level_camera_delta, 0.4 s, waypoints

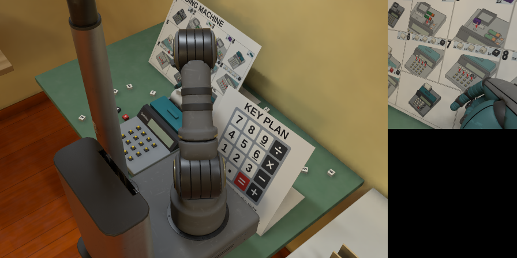R -20 990 1083, -54 74 41, 72 15 68, 38, tips 12 5 105, 12 74 105, 5 36 62. Base. Camera 1101, 1 75 66, 100 -1 0

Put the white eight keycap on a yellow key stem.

R467489536488473478484t500511500i500487500m500500500
